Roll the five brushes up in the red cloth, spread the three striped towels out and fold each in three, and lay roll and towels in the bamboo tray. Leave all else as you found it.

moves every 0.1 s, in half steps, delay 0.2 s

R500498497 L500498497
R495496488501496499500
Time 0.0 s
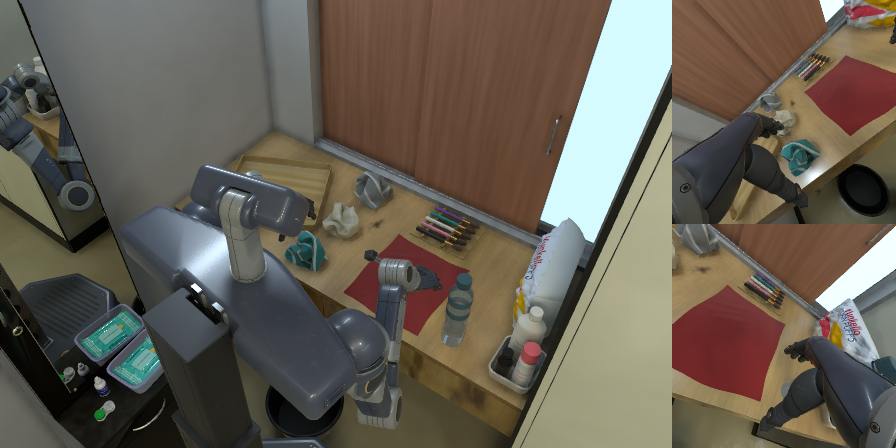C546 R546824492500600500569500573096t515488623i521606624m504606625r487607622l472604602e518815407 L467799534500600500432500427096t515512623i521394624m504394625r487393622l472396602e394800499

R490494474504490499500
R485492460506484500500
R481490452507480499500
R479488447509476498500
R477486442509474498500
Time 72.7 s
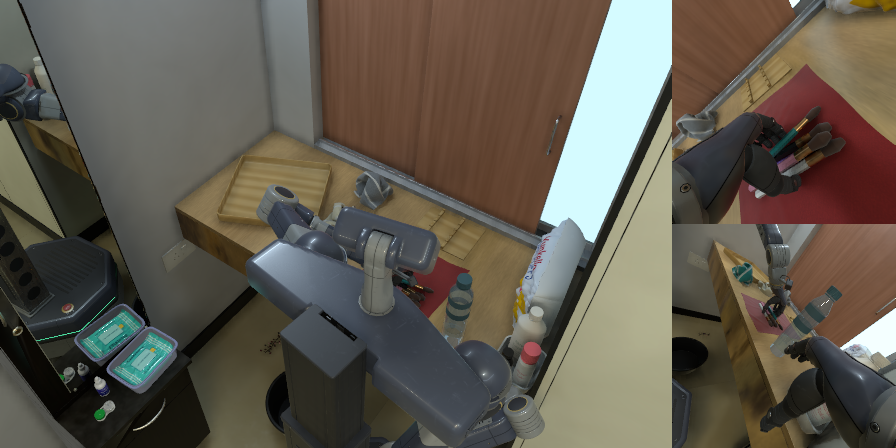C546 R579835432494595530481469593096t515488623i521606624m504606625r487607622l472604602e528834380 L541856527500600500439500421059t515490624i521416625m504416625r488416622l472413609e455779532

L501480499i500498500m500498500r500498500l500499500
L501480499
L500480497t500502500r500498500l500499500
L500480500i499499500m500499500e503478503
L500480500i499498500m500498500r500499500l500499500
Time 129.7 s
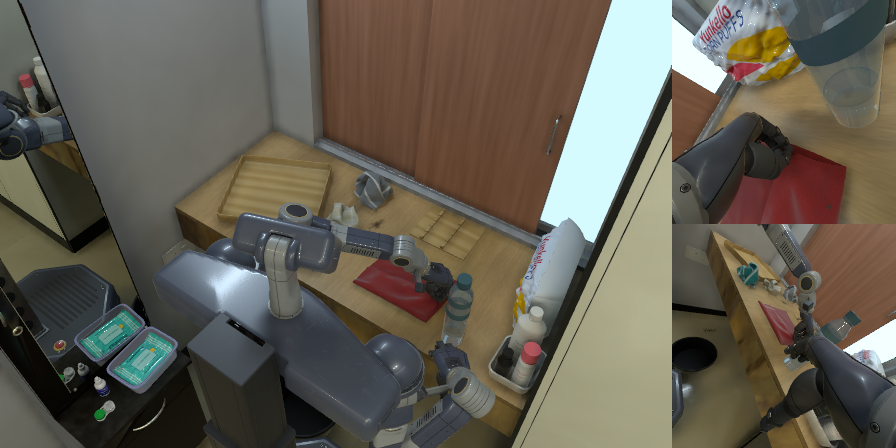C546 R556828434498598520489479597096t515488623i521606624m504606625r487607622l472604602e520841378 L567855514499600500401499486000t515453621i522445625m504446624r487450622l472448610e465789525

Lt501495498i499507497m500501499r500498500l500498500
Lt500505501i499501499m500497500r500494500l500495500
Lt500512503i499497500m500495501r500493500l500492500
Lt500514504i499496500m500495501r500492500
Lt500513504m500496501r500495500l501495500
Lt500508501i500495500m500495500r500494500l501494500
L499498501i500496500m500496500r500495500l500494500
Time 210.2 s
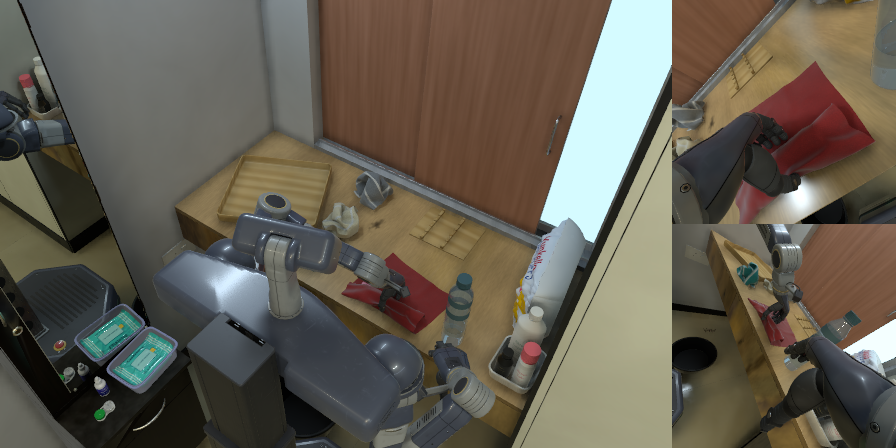C546 R556828434498598520489479597096t515488623i521606624m504606625r487607622l472604602e520841378 L532856512492599491436488424057t515489624i521417625m504417625r487417621l472415609e450785531

L495504494512502489500t500502500i500498500m500498500r500498500
L497504494509502492500t500497500i500502500m500502500r500502500l500501500
L499502499t500495500m500501500r500506500l500506500
L500500503501502499500t500498500i500501500r500502500l500503500
L501498504t500498500i500501500r500505500l500505500
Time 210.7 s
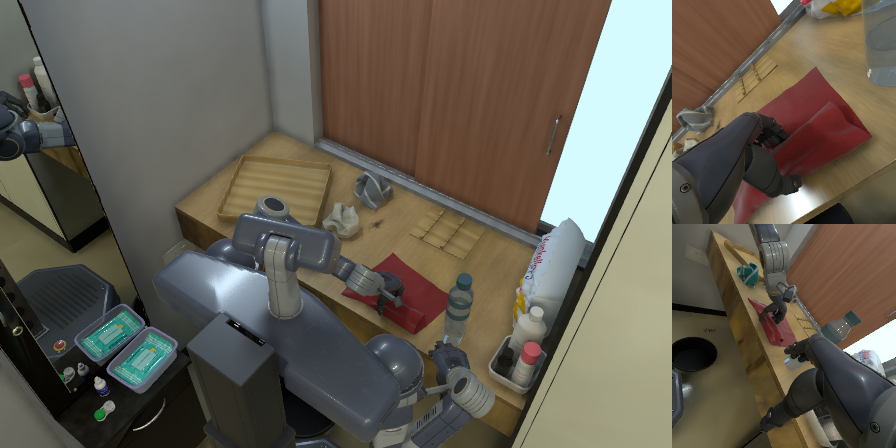C546 R556828434498598520489479597096t515488623i521606624m504606625r487607622l472604602e520841378 L532858511501600500435501424059t515490624i521416625m504416625r487416621l472414609e448787530

L501498504500502500500t500494500i500503500m500502500
L504498504497502503500t501488499i500506500m500504500
L504498504495502507500t501485498i500508499m500505499r500502500
L504498504494502508500t501485498i500509499r500503500l500502500
L501496504491502508500m500505499r500503500e507484502
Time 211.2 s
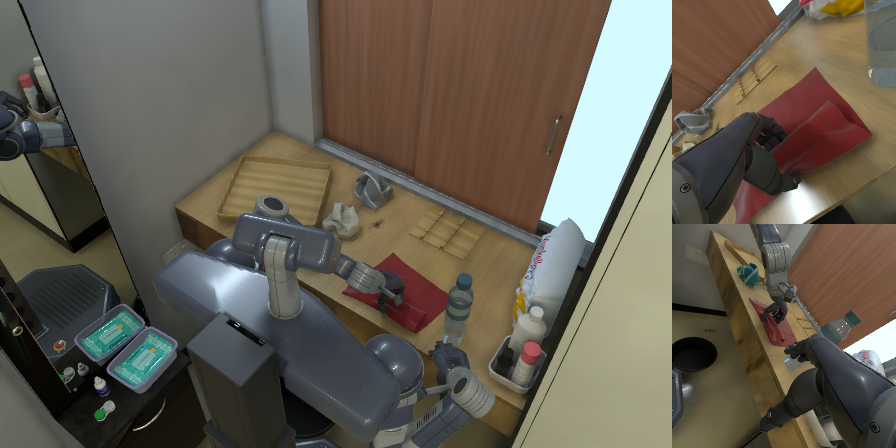C546 R556828434498598520489479597096t515488623i521606624m504606625r487607622l472604602e520841378 L532857512498600499433498426051t515485624i521418625m504419625r487422621l472421609e449786531

L501498504491502508500t500486499i500509500r500503500l500503500
L501502504491502508500t500490499i500507500m500504500r500503500
Lt500494500r500503500l500503500
L499508499497500503500t501494499i500506499m500503500r500504500l500504500
Lt501493499i499506499m500503500
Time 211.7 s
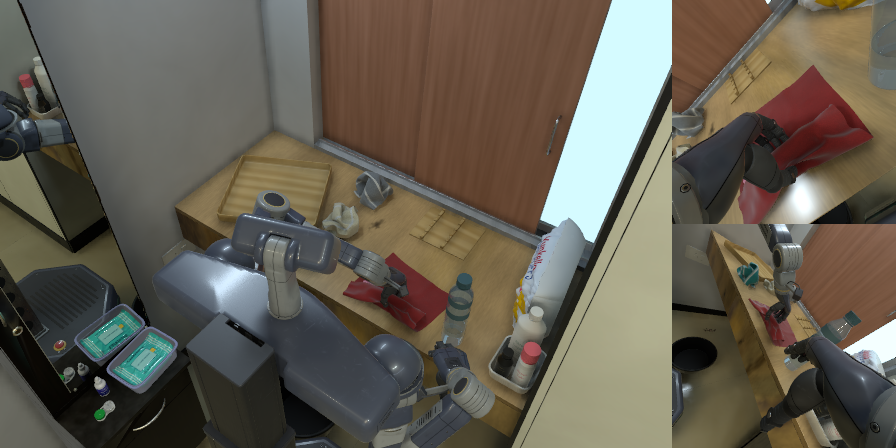C546 R556828434498598520489479597096t515488623i521606624m504606625r487607622l472604602e520841378 L533856513492599491433488427038t515477623i521424625m504424624r487426621l472424609e450783531

Lt501491499i499507499m500504500r500503500
Lt501490498i500507499l500502500
Lt501489498i500508499m500504500r500502500
Li500508499r500502500l500502500
L499502499501500499500m500503500r500503500l500503500
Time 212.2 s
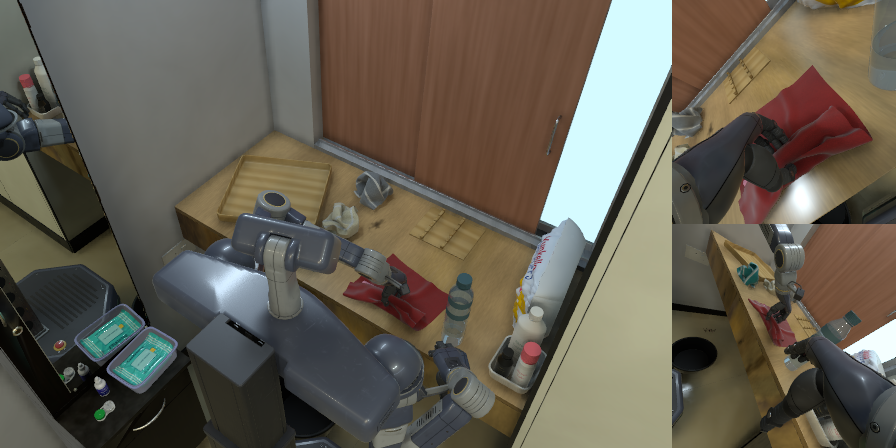C546 R556828434498598520489479597096t515488623i521606624m504606625r487607622l472604602e520841378 L533856513491599490433487427026t515470622i521429625m504428625r487430621l472428609e450783531

Lt501498500i500504500r500503500
Lt500501501i500503500l501503500
Lt500502501i500502500r500502500
Lt500502501r500502500
Lr500502500l500501500
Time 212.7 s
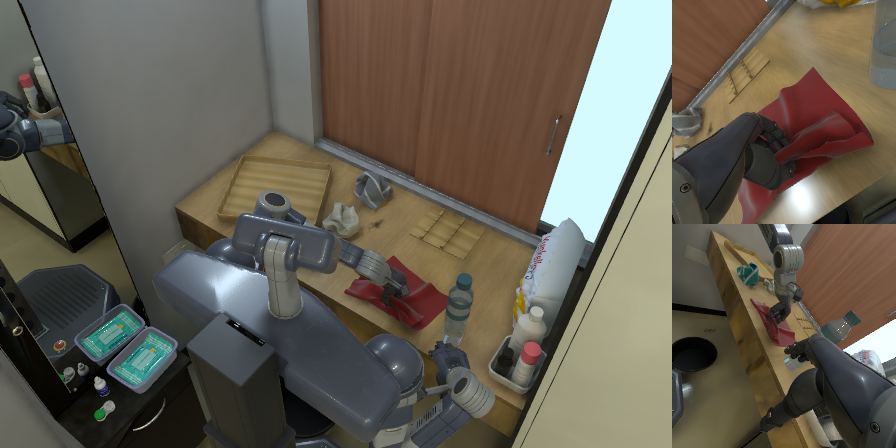C546 R556828434498598520489479597096t515488623i521606624m504606625r487607622l472604602e520841378 L533856513491599491433487427025t515470623i521431625m504430625r487433621l472432609e450783531

Lt501501500i500501500
Ll500501500
Lt501501500
hold
Lt500501501
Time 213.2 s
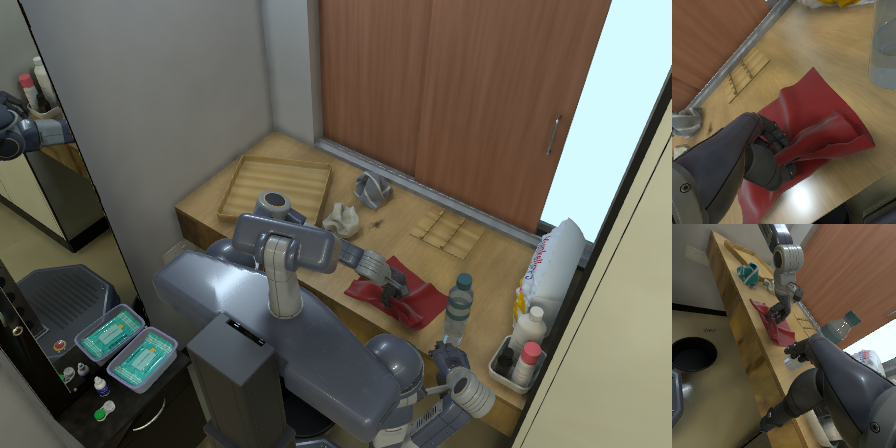C546 R556828434498598520489479597096t515488623i521606624m504606625r487607622l472604602e520841378 L533856513491599491433487427027t515473623i521431625m504431625r487435622l473433609e450783531

Li500500501
hold
hold
Li500501499r500501500l500501500
Lr500502500
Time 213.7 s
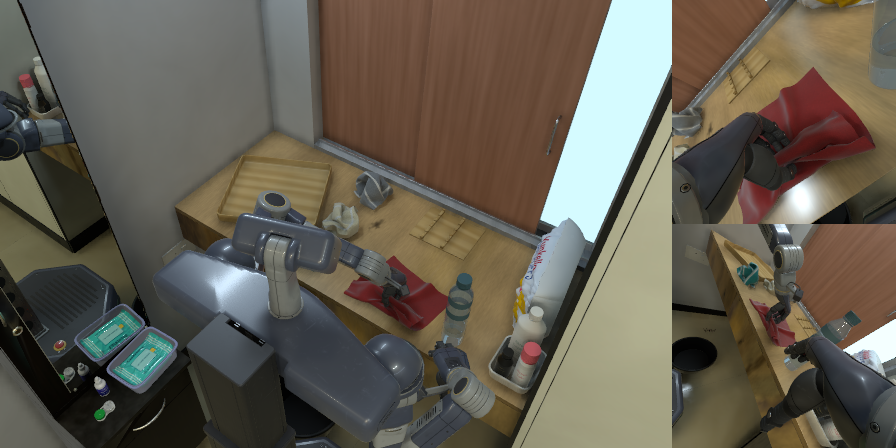C546 R556828434498598520489479597096t515488623i521606624m504606625r487607622l472604602e520841378 L533856513491599491433487427028t515473624i521430626m504431625r487435622l473433609e450783531

hold
hold
hold
hold
hold
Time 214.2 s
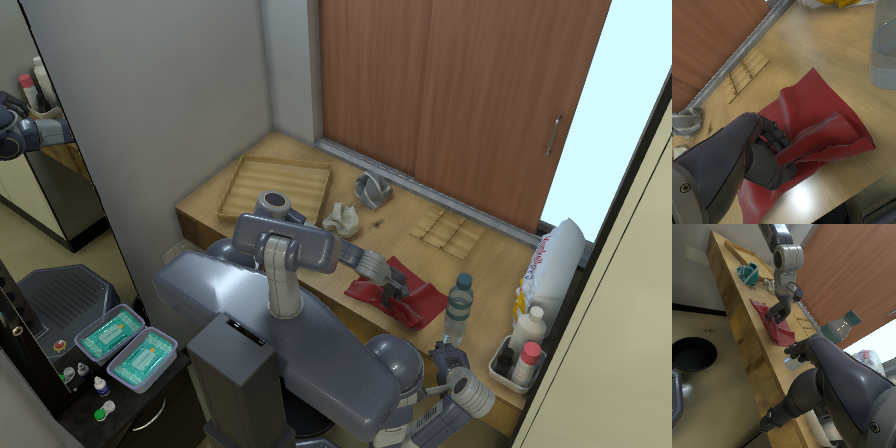C546 R556828434498598520489479597096t515488623i521606624m504606625r487607622l472604602e520841378 L533856513491599491433487427028t515474624i521431625m504431625r487436622l473434609e450783531

hold
hold
hold
hold
hold
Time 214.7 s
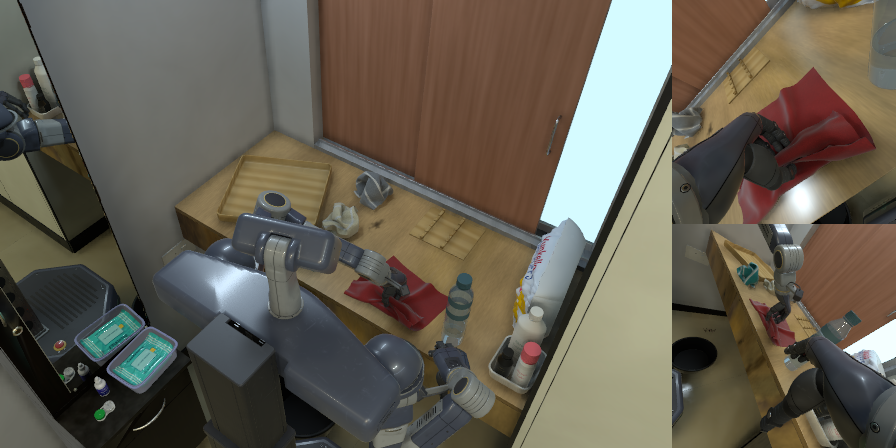C546 R556828434498598520489479597096t515488623i521606624m504606625r487607622l472604602e520841378 L533856513491599491433487427028t515474624i521431625m504431625r487436622l473434609e450783531

hold
hold
hold
hold
hold
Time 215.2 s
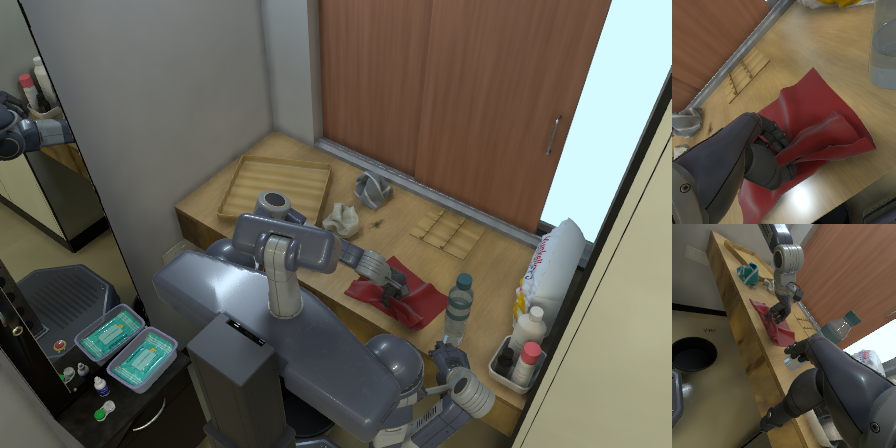C546 R556828434498598520489479597096t515488623i521606624m504606625r487607622l472604602e520841378 L533856513491599491433487427028t515474624i521431625m504431625r487436622l473434609e450783531

hold
hold
hold
hold
hold
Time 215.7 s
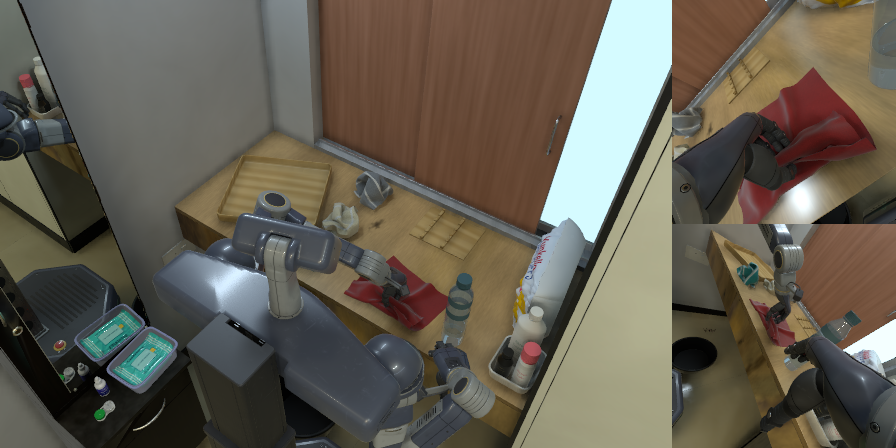C546 R556828434498598520489479597096t515488623i521606624m504606625r487607622l472604602e520841378 L533856513491599491433487427028t515474624i521431625m504431625r487436622l473434609e450783531

hold
hold
hold
hold
hold
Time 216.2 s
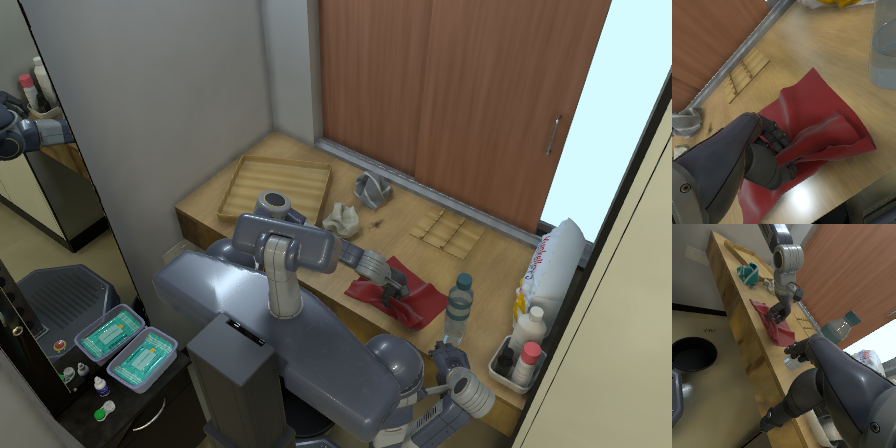C546 R556828434498598520489479597096t515488623i521606624m504606625r487607622l472604602e520841378 L533856513491599491433487427028t515474624i521431625m504431625r487436622l473434609e450783531

hold
hold
hold
hold
hold
